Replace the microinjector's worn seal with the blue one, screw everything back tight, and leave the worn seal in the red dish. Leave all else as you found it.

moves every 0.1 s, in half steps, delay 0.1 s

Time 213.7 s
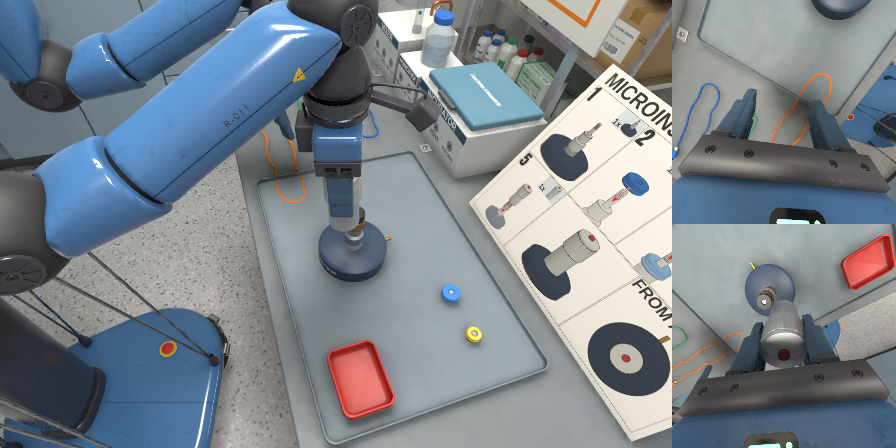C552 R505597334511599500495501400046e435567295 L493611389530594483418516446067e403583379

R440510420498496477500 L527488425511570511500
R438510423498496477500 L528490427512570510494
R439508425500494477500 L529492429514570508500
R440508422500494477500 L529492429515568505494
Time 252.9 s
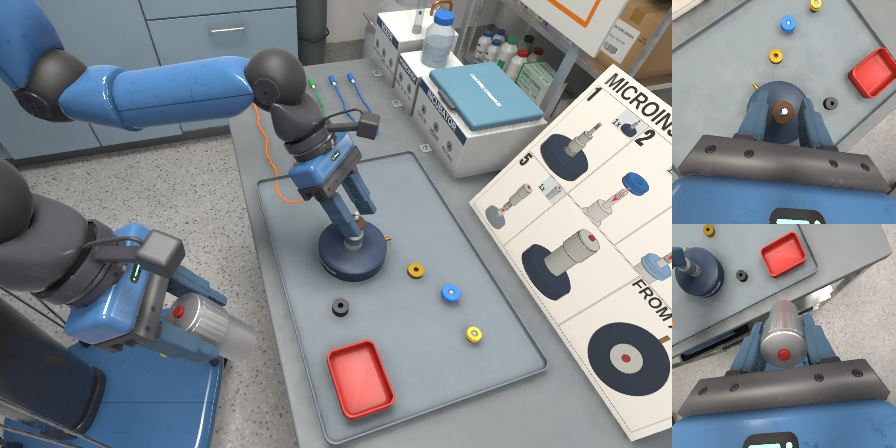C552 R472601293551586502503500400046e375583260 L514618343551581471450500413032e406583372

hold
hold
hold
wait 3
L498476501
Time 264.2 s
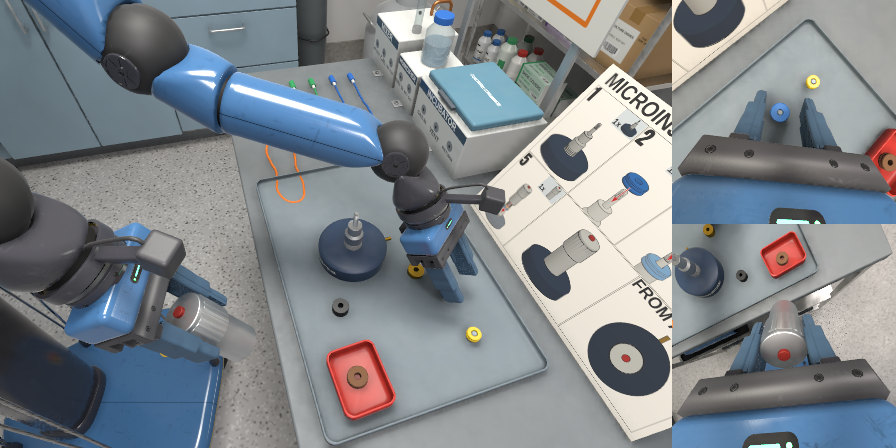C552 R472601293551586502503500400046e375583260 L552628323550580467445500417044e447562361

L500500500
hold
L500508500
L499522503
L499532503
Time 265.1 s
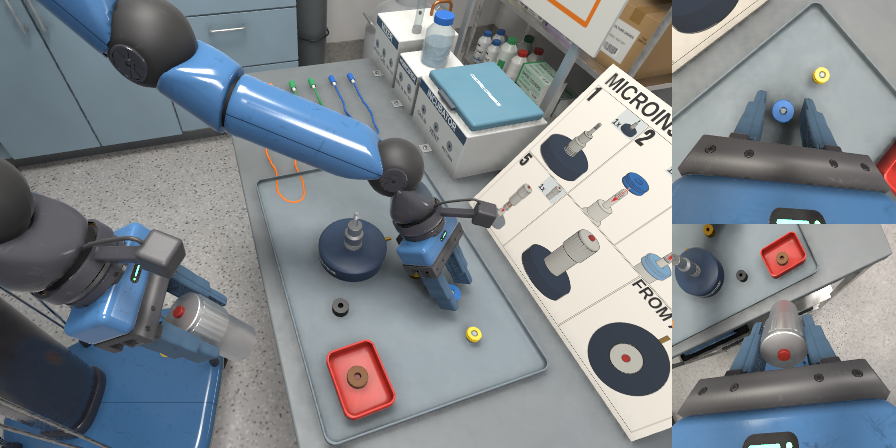C552 R472601293551586502503500400046e375583260 L552635323551580467445500417044e450559360

L498500501
L500500500500500500460
L500498500500500500460
L500498500500500500460
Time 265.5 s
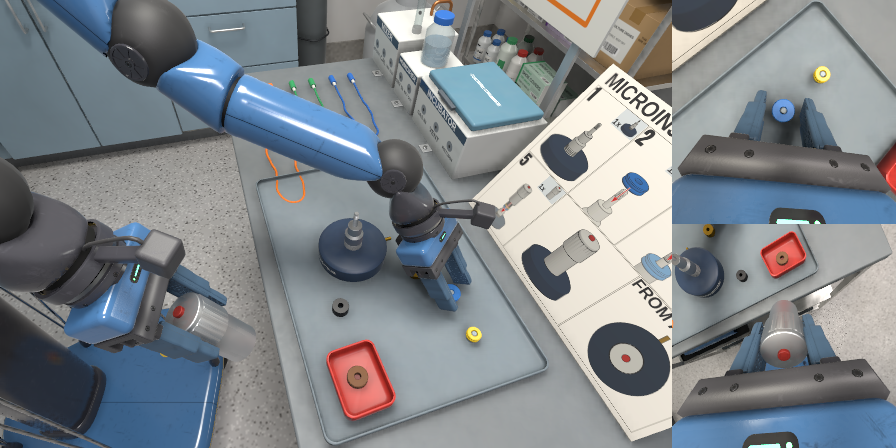C552 R472601293551586502503500400046e375583260 L552636323551580467445500417044e450559360

hold
L498500501500500500463
hold
hold
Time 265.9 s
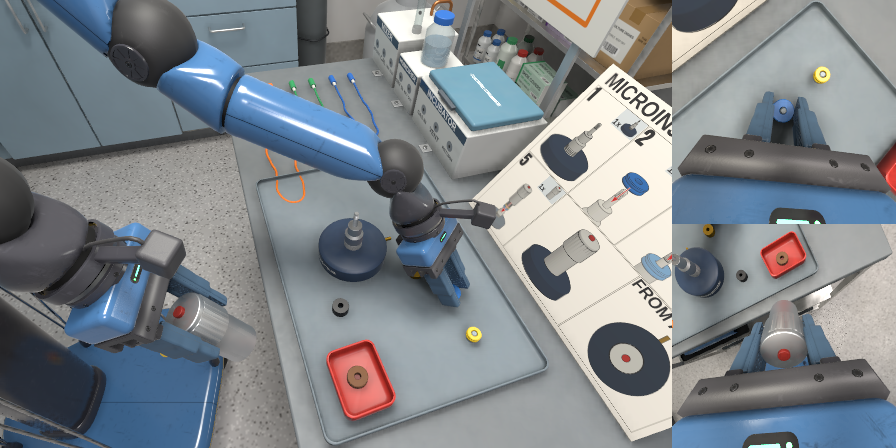C552 R472601293551586502503500400046e375583260 L552636323551580467445500417027e450559360

hold
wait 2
L498478501
L493454503
L473442513499498498500
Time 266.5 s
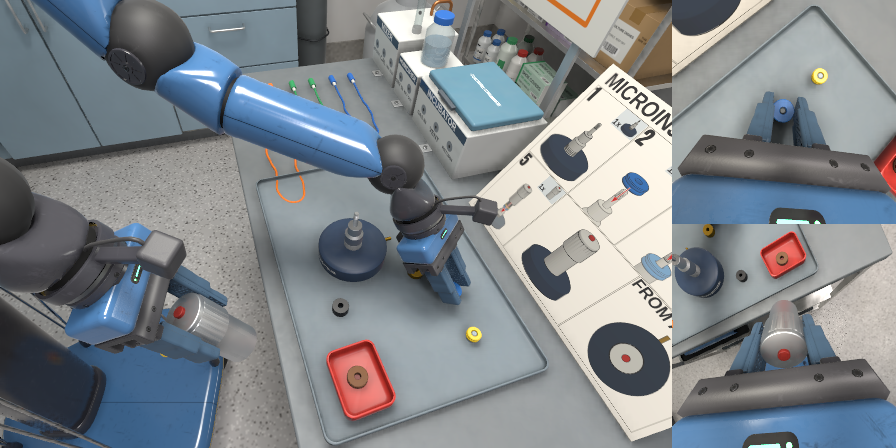C552 R472601293551586502503500400046e375583260 L552632323550580467445500417027e449561360

L455438522
L442432528498498501500
L439428532
L436432533500496500500
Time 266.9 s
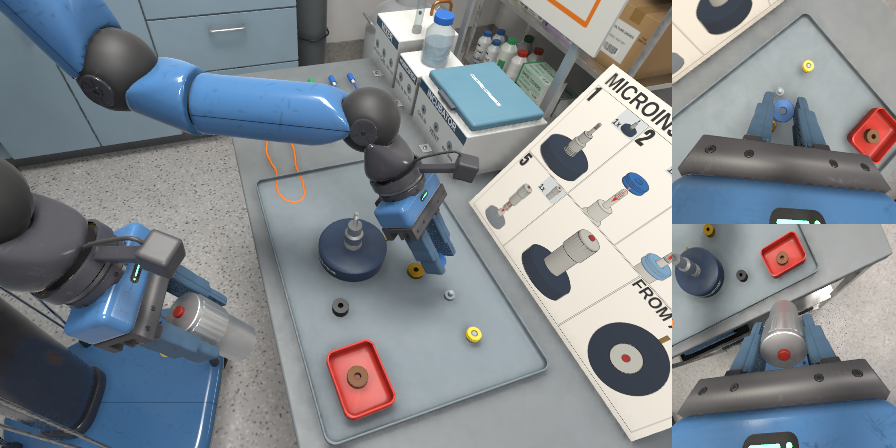C552 R472601293551586502503500400046e375583260 L543620328551579467446500416027e435571365

L432438535
L424454537501498502500
L420472541501496502500
L429488538
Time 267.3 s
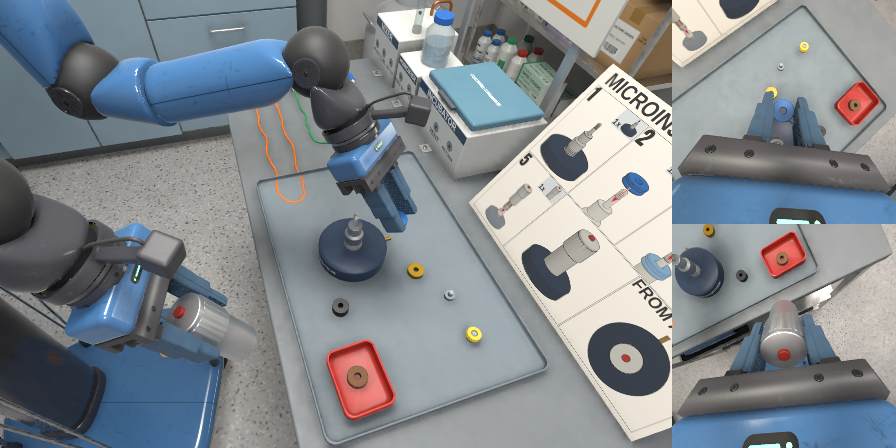C552 R472601293551586502503500400046e375583260 L525606337552579469448500414027e420579369

L440502529500498500500
L464516518
L482526509
L495518504
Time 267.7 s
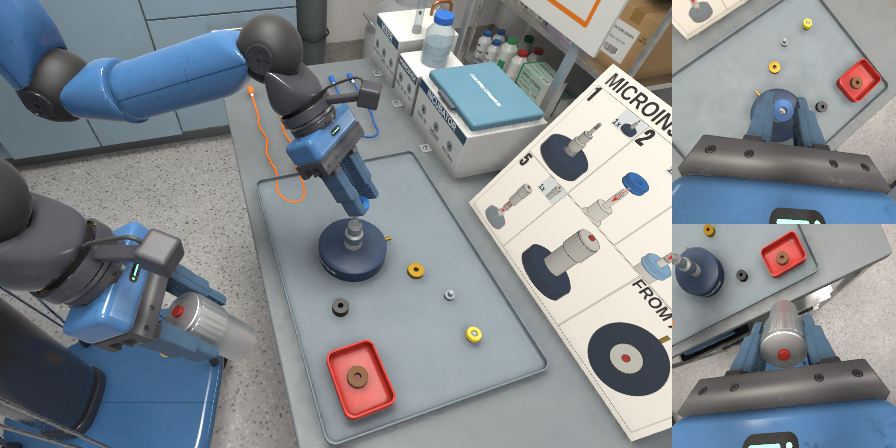C552 R472601293551586502503500400046e375583260 L514608343553579469450500414027e408582372

L500508500
hold
hold
L498502501
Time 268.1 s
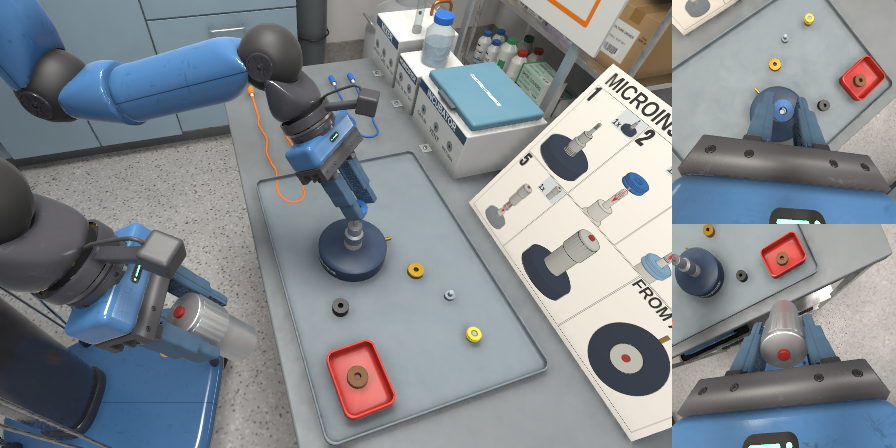C552 R472601293551586502503500400046e375583260 L514610343552579470450500414027e407583372

L498508501
L500516500
L500520500
L498522501
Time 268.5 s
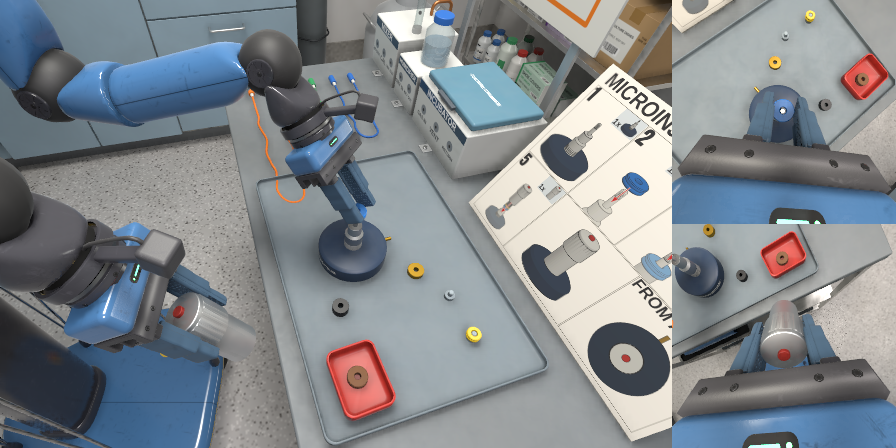C552 R472601293551586502503500400046e375583260 L514611343553579470450500414027e406583372

L498522501
L500522500
L500520500
L500512500
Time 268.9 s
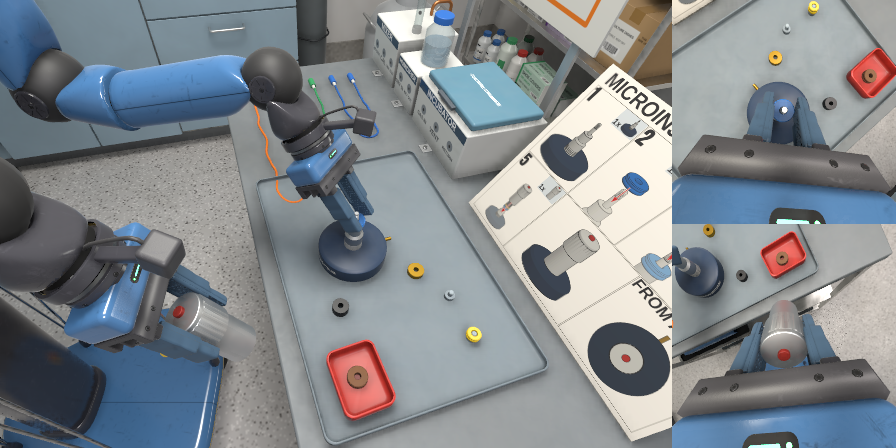C552 R472601293551586502503500400046e375583260 L514617343552579469450500414027e405583372

hold
hold
L498502501500500500513
hold
hold
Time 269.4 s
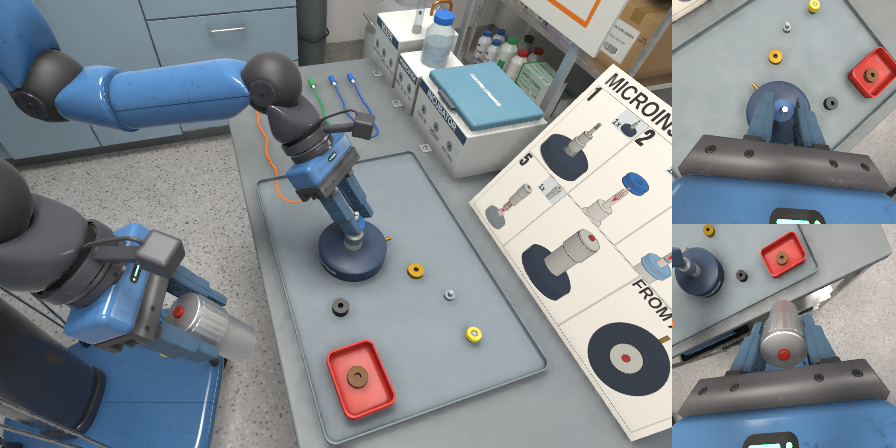C552 R472601293551586502503500400046e375583260 L514618343553579469450500414027e405583372

hold
hold
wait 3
L500478500
L502456499
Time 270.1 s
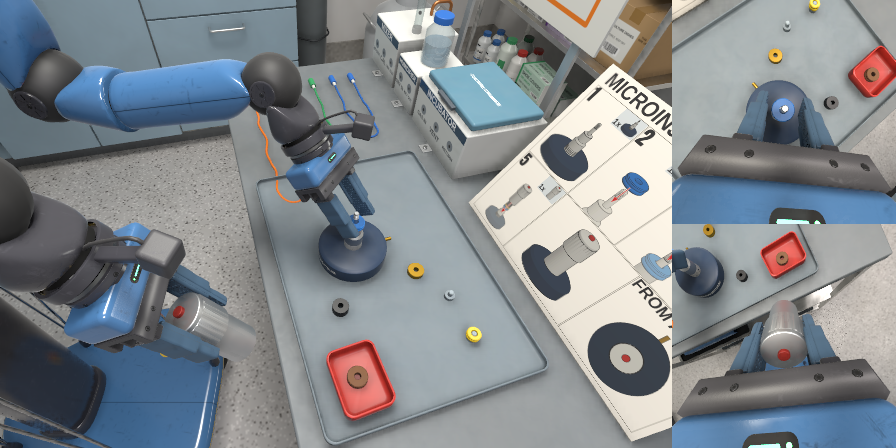C552 R472601293551586502503500400046e375583260 L514618343553579469450500414040e405583373

L502446499
L506450498501500502500
L519464493502500506500
L536484488503500507503
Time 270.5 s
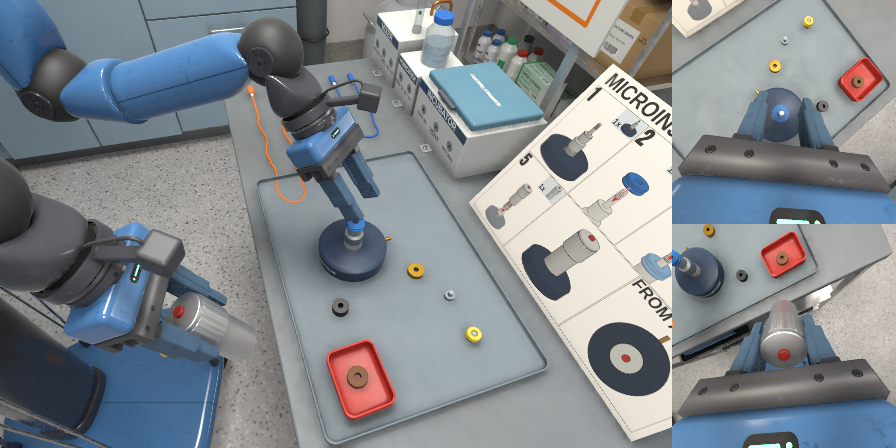C552 R472601293551586502503500400046e375583260 L515607342552580470450500414040e407582372

L559504480507500512500
L574518476510502515500
L574538476508502514500
L566560477507500512500
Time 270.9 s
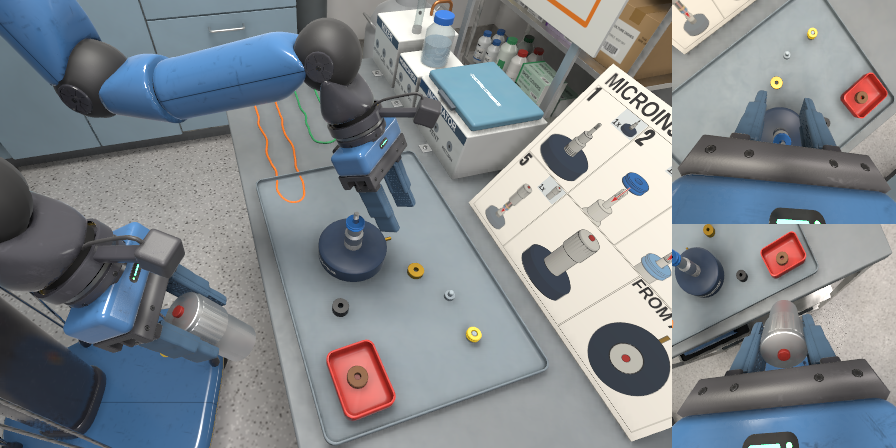C552 R472601293551586502503500400046e375583260 L529609338544586474449500414043e424577368

L551574483506500510500
L538576488505502509500
L523568493504500505500
L511552496
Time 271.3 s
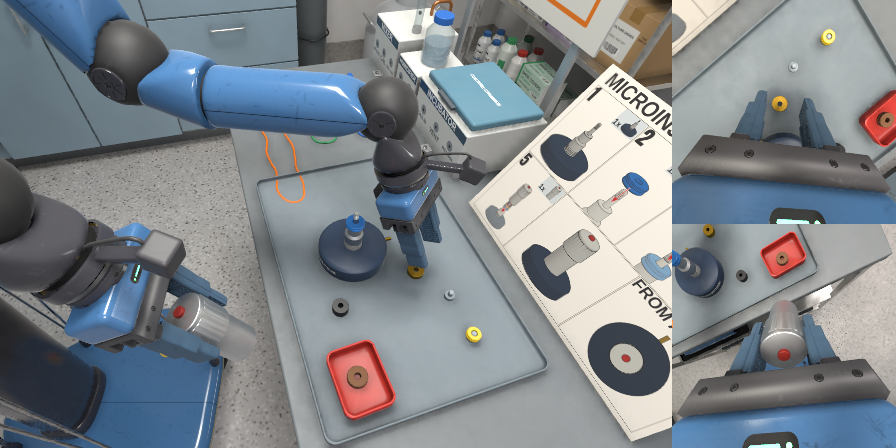C552 R472601293551586502503500400046e375583260 L540625334536591478448499414043e439569364

L502528499
L498508501
hold
hold
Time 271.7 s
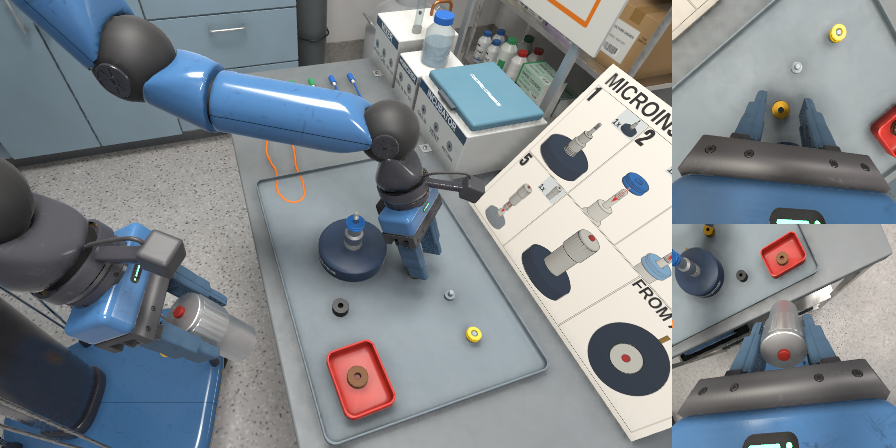C552 R472601293551586502503500400046e375583260 L540630334536591478449500414043e441567363

L500514500
L500530500
L500532500
L498526501
